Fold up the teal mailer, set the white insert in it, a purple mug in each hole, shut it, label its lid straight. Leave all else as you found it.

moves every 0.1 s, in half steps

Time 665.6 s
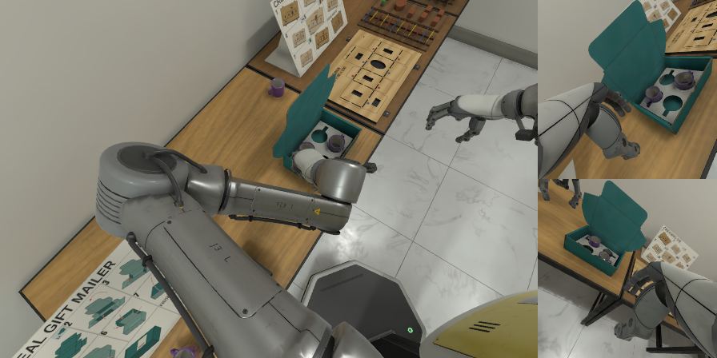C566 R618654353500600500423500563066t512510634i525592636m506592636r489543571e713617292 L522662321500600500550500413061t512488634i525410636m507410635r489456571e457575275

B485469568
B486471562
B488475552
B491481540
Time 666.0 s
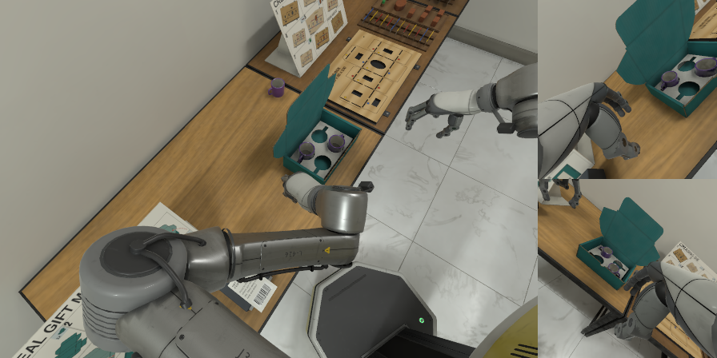C566 R606654355500600500412500548066t512510634i525592636m506592636r489543571e709617313 L517662306500600500565500424061t512488634i525410636m507410635r489456571e462575248

B494488526
B497495511
hold
hold
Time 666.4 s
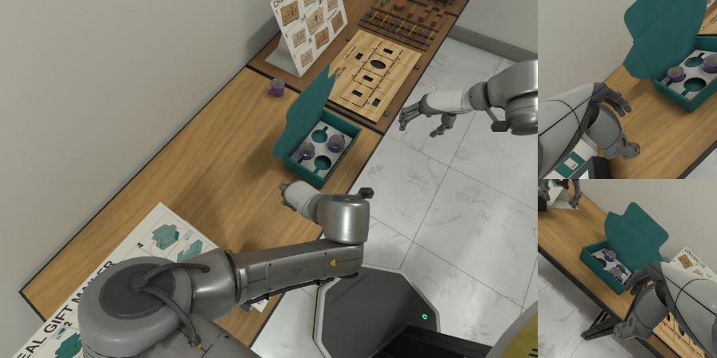C566 R602654355500600500410500544066t512510634i525592636m506592636r489543571e708617318 L516662302500600500568500427061t512488634i525410636m507410635r489456571e464575241

hold
hold
L483508492500494503500t500502500i500498500m500498500
L461520488499488504500
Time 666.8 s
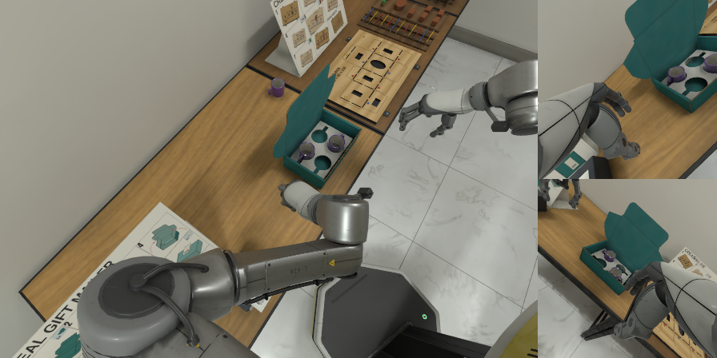C566 R602654355500600500410500544066t512510634i525592636m506592636r489543571e708617318 L514663301500600500570500428062t512488634i525410636m507410635r489456571e463576240

L438530483498484506500
L424536475498480509500e489512472
L419536464498474509500e488512469
L421530453497472510500e486510465
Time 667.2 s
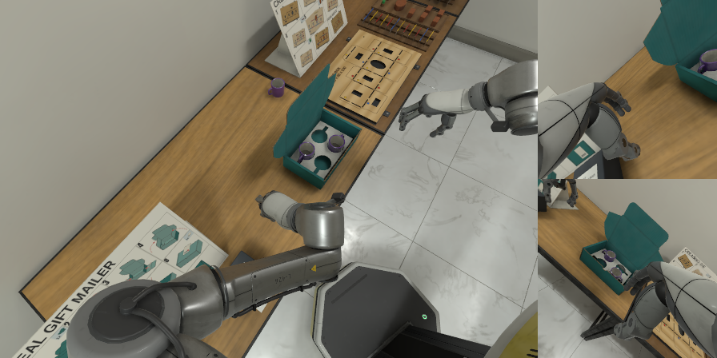C566 R602654355500600500410500544066t512510634i525592636m506592636r489543571e708617318 L499670296495600498580503440064t512489634i526408636m507409635r489456571e461578234

L423522439494472511500e484506458
L429514429494474511500e482500451
L436506419494474508500e483494450
L442498414494474508500e485488451
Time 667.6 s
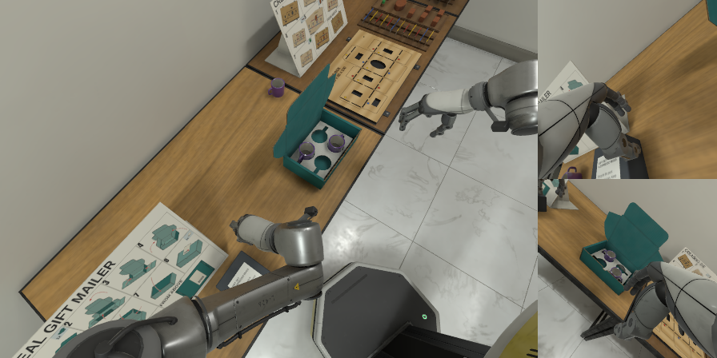C566 R602654355500600500410500544066t512510634i525592636m506592636r489543571e708617318 L483674281489599492590507457064t512489634i525408636m507408635r489456571e457578223

L446494412493474510500
L449494411493476510500
L448494413491476508500e488486446
L449494411491474508500e490482450
